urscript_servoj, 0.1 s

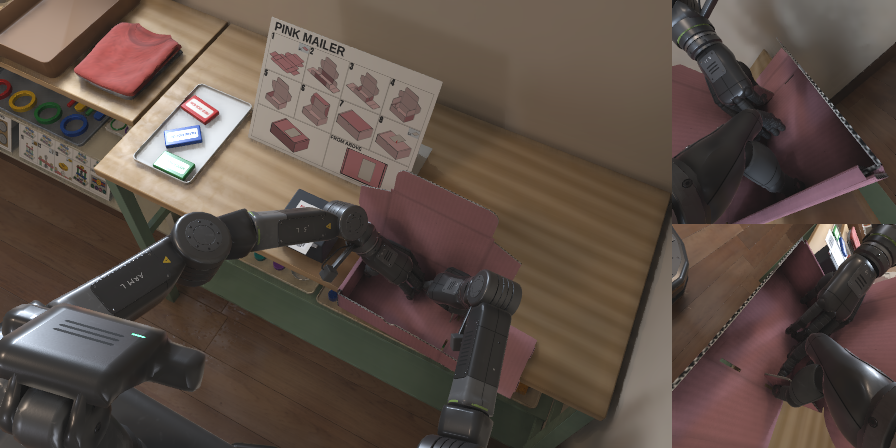R joints 43 20 -24 63 52 -76 -78, 582 -222 766, 23 -22 -95, 15 97 -19, 25, tips 13 26 125, 20 39 114, 7 94 127, -9 34 99, -27 73 109. L joints 75 -6 -112 29 -42 41 97, 578 -85 757, 18 -2 -98, 2 100 -2, 85, tips 16 5 124, 21 -96 125, 5 -95 126, -12 -97 121, -27 -95 107. Torso joints 296. Base. Camera -8 -250 1924, 48 24 -84, 47 -88 1
servoj([0.7560, 0.3491, -0.4168, 1.1010, 0.8994, -1.3348, -1.3688]) # right
rq_move(187) # right
set_thumb([0.013, 0.026, 0.125]) # right
set_index([0.020, 0.039, 0.114]) # right
set_middle([0.007, 0.094, 0.127]) # right
set_ring([-0.009, 0.034, 0.099]) # right
set_little([-0.027, 0.073, 0.109]) # right
servoj([1.3045, -0.1027, -1.9464, 0.5053, -0.7290, 0.7229, 1.6995]) # left
rq_move(29) # left
set_thumb([0.016, 0.005, 0.124]) # left
set_index([0.021, -0.096, 0.125]) # left
set_middle([0.005, -0.095, 0.126]) # left
set_ring([-0.012, -0.097, 0.121]) # left
set_little([-0.027, -0.095, 0.107]) # left
set_torso([0.296])
set_base([0.000, 0.000, 0.0000])

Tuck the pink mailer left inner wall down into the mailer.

servoj([0.7574, 0.3482, -0.4280, 1.0990, 0.8884, -1.3420, -1.3680]) # right
rq_move(225) # right
set_thumb([0.011, 0.044, 0.120]) # right
set_index([0.021, 0.033, 0.110]) # right
set_middle([0.000, 0.101, 0.124]) # right
set_ring([-0.008, 0.030, 0.095]) # right
set_little([-0.027, 0.074, 0.109]) # right
servoj([1.2748, -0.1230, -1.9348, 0.4462, -0.7249, 0.7379, 1.6642]) # left
rq_move(34) # left
set_thumb([0.015, 0.002, 0.125]) # left
set_middle([0.003, -0.097, 0.125]) # left
set_little([-0.027, -0.097, 0.107]) # left
set_torso([0.295])
set_base([0.000, 0.000, -0.0006])
